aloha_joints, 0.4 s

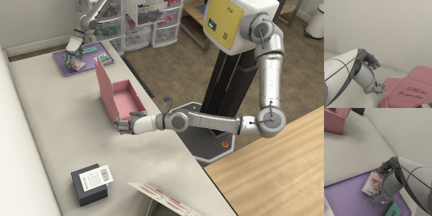R joints 67 60 -94 73 113 -23 -25, 738 -395 33, 0 0 -100, 81 58 0, 70, tips 11 6 134, 25 92 135, 7 92 136, -11 92 131. L joints 37 59 -52 101 29 -14 106, 728 198 207, 22 -85 -48, -97 -21 -8, 58, tips 13 -14 134, 25 -87 135, 7 -88 135, -11 -88 132. Torso joints 767. Base. Camera 1047 842 1095, -41 -52 -75, -86 50 11
[0.638, 1.023, -0.902, 1.766, 0.507, -0.248, 1.852, 0.56, 0.013, -0.014, 0.134, 0.025, -0.087, 0.135, 0.007, -0.088, 0.135, -0.011, -0.088, 0.132, 1.171, 1.054, -1.633, 1.270, 1.975, -0.398, -0.431, 0.67, 0.011, 0.006, 0.134, 0.025, 0.092, 0.135, 0.007, 0.092, 0.136, -0.011, 0.092, 0.131, 0.767, 0.000, 0.000, 0.000]

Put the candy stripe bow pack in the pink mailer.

[0.638, 1.022, -0.903, 1.765, 0.507, -0.247, 1.852, 0.55, 0.013, -0.014, 0.134, 0.025, -0.086, 0.136, 0.007, -0.087, 0.135, -0.011, -0.088, 0.132, 1.429, 1.145, -1.977, 1.557, 1.674, -0.224, 0.100, 0.53, 0.011, 0.019, 0.134, 0.024, 0.086, 0.135, 0.007, 0.088, 0.135, -0.011, 0.091, 0.131, 0.768, 0.000, 0.000, 0.000]
